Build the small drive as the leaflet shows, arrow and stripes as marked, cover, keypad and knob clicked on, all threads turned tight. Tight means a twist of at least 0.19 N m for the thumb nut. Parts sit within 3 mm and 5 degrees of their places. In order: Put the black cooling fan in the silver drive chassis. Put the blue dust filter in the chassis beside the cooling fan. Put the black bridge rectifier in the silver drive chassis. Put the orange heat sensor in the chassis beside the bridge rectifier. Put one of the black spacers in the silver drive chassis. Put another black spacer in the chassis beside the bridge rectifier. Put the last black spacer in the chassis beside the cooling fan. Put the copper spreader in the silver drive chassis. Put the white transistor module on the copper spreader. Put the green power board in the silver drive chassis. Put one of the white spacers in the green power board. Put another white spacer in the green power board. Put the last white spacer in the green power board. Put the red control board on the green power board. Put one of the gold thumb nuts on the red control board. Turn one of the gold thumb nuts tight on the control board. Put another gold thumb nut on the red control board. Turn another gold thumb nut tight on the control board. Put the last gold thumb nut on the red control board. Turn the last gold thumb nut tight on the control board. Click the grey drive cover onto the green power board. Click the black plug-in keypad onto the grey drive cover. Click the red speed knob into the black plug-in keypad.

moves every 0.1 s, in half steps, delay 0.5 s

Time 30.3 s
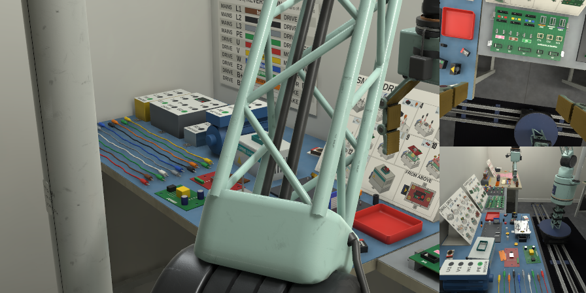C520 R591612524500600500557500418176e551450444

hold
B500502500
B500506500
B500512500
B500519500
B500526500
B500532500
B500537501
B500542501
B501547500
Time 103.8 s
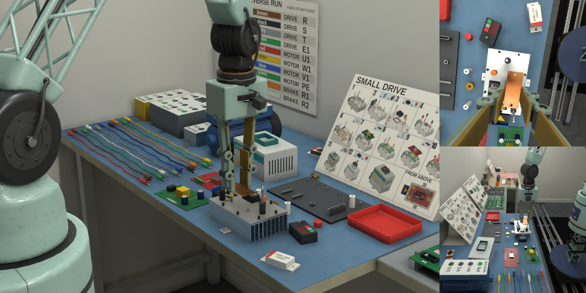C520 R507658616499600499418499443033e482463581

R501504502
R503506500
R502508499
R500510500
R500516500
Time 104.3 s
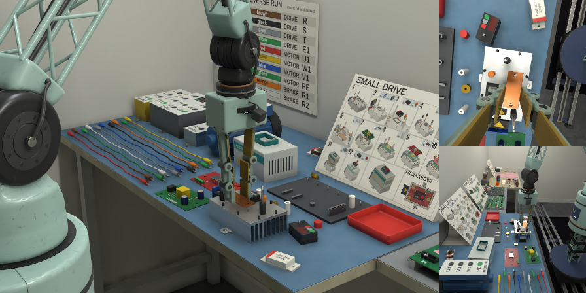C520 R507661616500600500418500443033e483465583

R500520500
R500514500
hold
hold
R500502500500500500500
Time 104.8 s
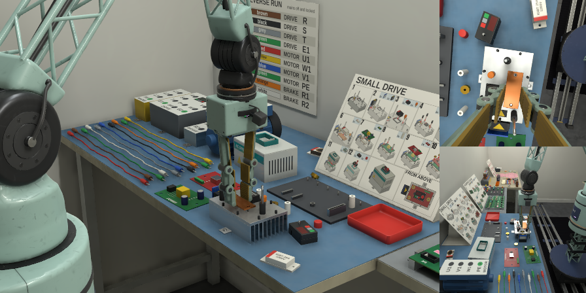C520 R507663616500600500418500443033e484467584

R500502500500500500510
R500502500500500500507
hold
hold
R501498502
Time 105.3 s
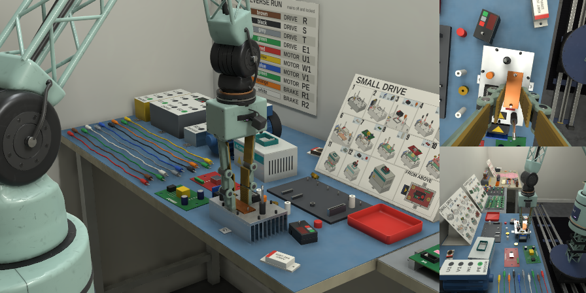C520 R507665616500600500418500443033e485469585

R502462499
R505424493
R509402477500496500500
R518408459498492501510
R529426435498488501500
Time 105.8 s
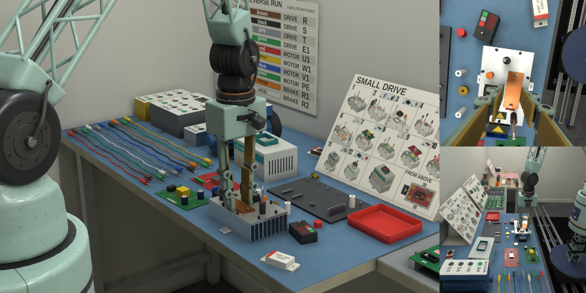C520 R507665616500600500418501443040e485468585

R537450416498484501500
R542492406498482501500
R544532399497482500500
R546566398497482500500
R544588399497482500500
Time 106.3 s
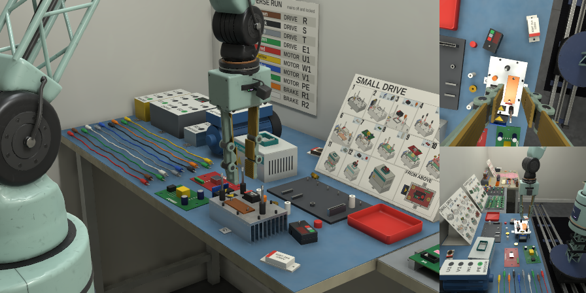C520 R511643607501600501421501438051e479452567

R540598410496484498500
R531594428496486498500
R519574448496490498500
R513552469497494497500
R506526485
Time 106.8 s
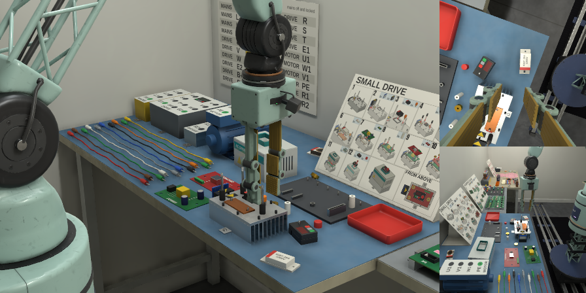C520 R523652581499600502433501426050e496455556

hold
hold
hold
R499516498
R499528498
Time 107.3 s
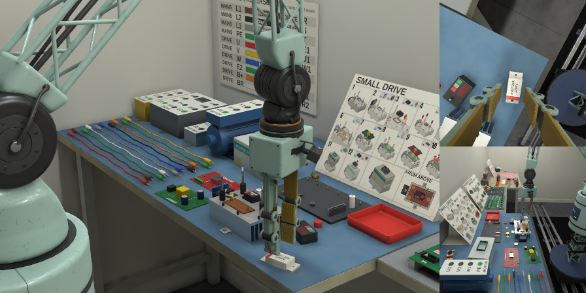C520 R528669569500600501439500421050e512468557

R500532500
R499528498
R500520500
R500510500
hold
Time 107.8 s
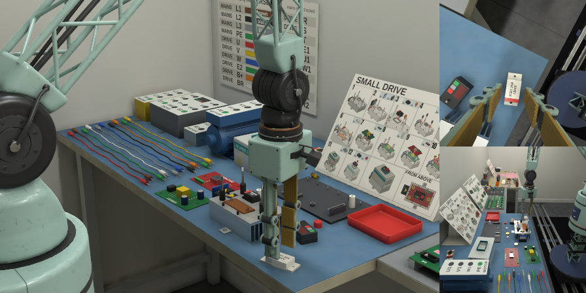C520 R528672569500600500439500421050e513469558

hold
hold
R500500500500500500477
hold
hold
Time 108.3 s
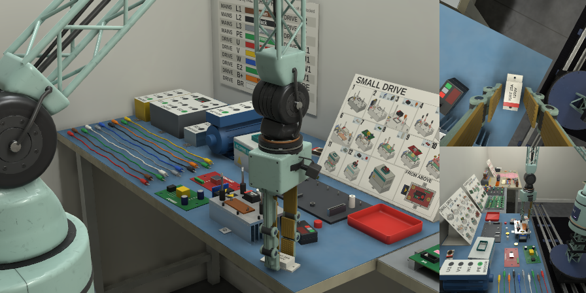C520 R528677569500600500439500421050e517475561

hold
hold
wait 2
R500500500500500500492
hold
hold
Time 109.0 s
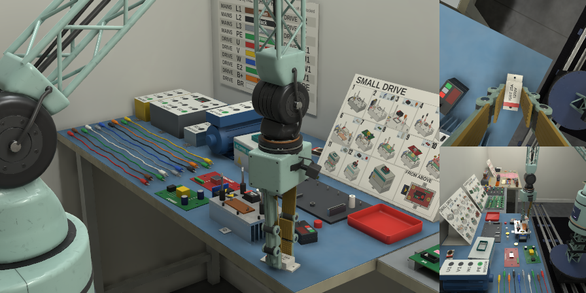C520 R528677569500600500439500421033e517475561

R496460511500502500500
R489418524500506500500
R477398545498510501500
R470404568498512501500
R461406591500516503500
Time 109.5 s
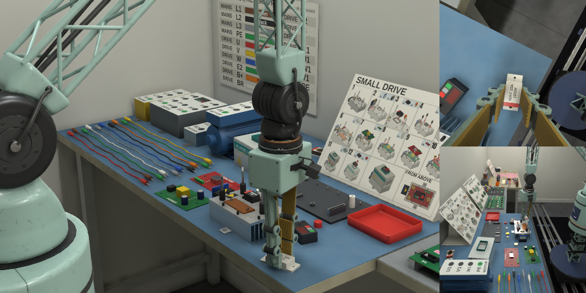C520 R528677569500600500439500421033e517475561

R454404605501520502500
R450418613501520502500
R450436613503520503500
R457466599504518502500
R465498580505516503500
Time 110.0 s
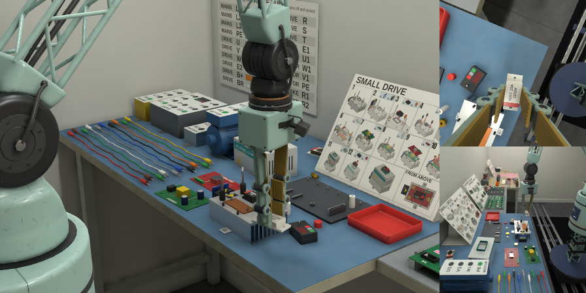C520 R523655580501600499432500426033e500459559

R476526556505510503500
R485548533504506502500
R493570516
R497586505
R500576500
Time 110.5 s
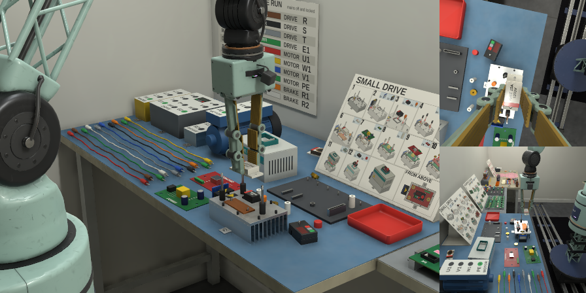C520 R510639610501600498419500441033e475450567

R502550499
R502522499
hold
hold
hold
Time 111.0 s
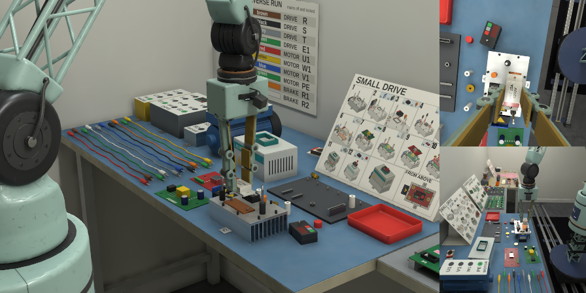C520 R508655615500600499418500443033e480460578

R500502500
R499506498
R500508500
R500510500
R500512500
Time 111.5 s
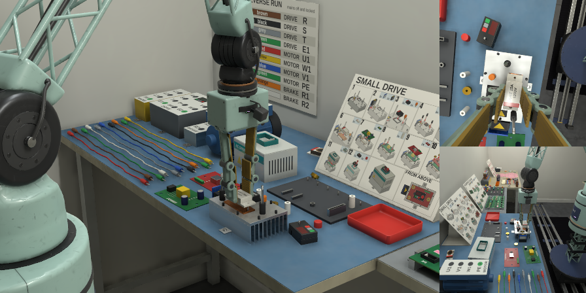C520 R508660615500600500418501443033e484464581

R500512500
R500508500
hold
hold
R500504500500500500510
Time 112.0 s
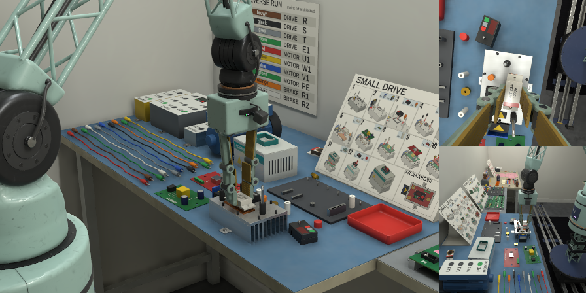C520 R508662614500600500418500443033e484466582

R500504500500500500507
hold
hold
R498476501
R495438504
R487430513
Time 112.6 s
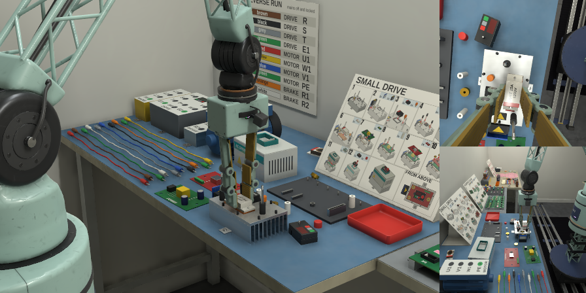C520 R508663614500600500418501443040e485467583

R476462527498498501500
R461492550498496501503
R443496570498496501503
R431494583500496500503
R425498592501494502500
